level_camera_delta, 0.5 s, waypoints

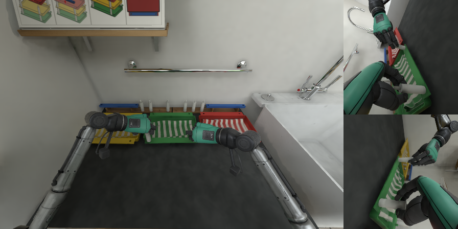R 108 429 325, -6 71 70, -100 -9 1, 13, tips 8 32 123, 24 58 125, 6 62 126, -10 43 56, -22 42 51. L -110 420 334, 9 87 49, -99 11 -2, 10, tips 15 -32 124, 23 -60 126, 6 -54 123, -10 -43 56, -22 -42 51. Base. Head 0 33. Camera 511, 0 68 73, 100 0 0

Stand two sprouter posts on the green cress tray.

R500502501498500499487t509522493i498489496m500489496r500500500l500500500 L500501502500500500491t502486495i498513496m500501499r500500500l500500501 B500500500
